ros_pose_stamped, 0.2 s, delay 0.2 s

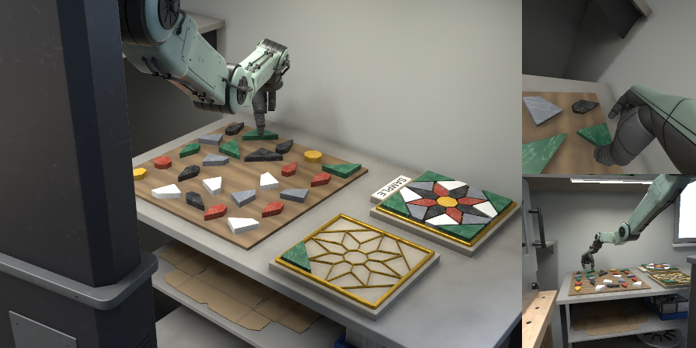R 830 192 53, 1 0 -100, 84 55 0, 42, tips 20 14 149, 20 98 150, 8 52 89, -13 48 80. Base. Camera -711 -634 821, 78 41 -47, 47 -88 1
pose: {position: {x: 0.8300, y: 0.1916, z: 0.0533}, orientation: {x: 0.476, y: 0.879, z: 0.000, w: 0.003}}
gripper: {position: 0.0417}
thumb: {thumb_x: 0.0196, thumb_y: 0.0142, thumb_z: 0.1487}
index: {index_x: 0.0195, index_y: 0.0980, index_z: 0.1498}
middle: {middle_x: 0.0080, middle_y: 0.0521, middle_z: 0.0891}
ring: {ring_x: -0.0132, ring_y: 0.0481, ring_z: 0.0798}
base: {forward: 0.0000, left: 0.0000, turn_left: 0.000}

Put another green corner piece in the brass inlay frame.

pose: {position: {x: 0.8326, y: 0.1922, z: 0.0360}, orientation: {x: 0.476, y: 0.879, z: 0.002, w: -0.001}}
gripper: {position: 0.0340}
thumb: {thumb_x: 0.0195, thumb_y: 0.0192, thumb_z: 0.1487}
index: {index_x: 0.0195, index_y: 0.0930, index_z: 0.1498}
middle: {middle_x: 0.0080, middle_y: 0.0521, middle_z: 0.0890}
ring: {ring_x: -0.0132, ring_y: 0.0481, ring_z: 0.0792}
base: {forward: 0.0001, left: 0.0000, turn_left: 0.000}
